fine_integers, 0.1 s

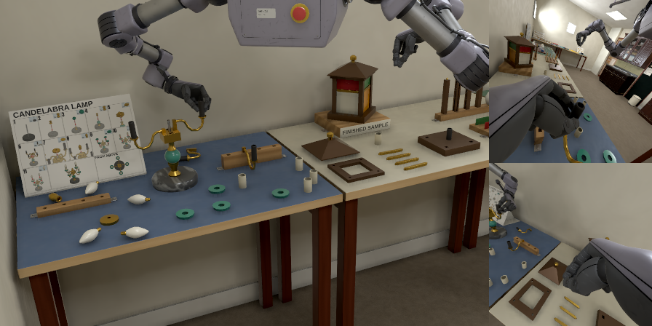R 395 -256 376, -21 25 -94, 66 75 5, 0, tips 15 41 124, 21 52 125, 5 49 125, -12 41 60, -27 39 55. L 190 371 251, -61 -57 -55, -65 75 -6, 11, tips 15 -34 124, 22 -61 125, 5 -59 125, -12 -43 56, -28 -40 50. Base. Camera -1467 -411 831, 86 33 -40, 34 -94 -5
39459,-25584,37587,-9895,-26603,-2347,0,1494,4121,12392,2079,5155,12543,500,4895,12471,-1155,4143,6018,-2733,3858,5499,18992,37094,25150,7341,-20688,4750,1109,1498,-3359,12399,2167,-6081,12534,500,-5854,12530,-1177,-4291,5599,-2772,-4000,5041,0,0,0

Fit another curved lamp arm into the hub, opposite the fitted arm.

39471,-25581,37594,-9895,-26602,-2349,0,1583,4513,12283,2077,4934,12450,500,4868,12393,-1148,4141,6027,-2735,3855,5506,18991,37095,24749,7331,-20696,4746,39,1928,-6457,10998,1968,-4194,11743,500,-4321,11737,-1169,-4300,5601,-2751,-4008,5035,0,-11,1
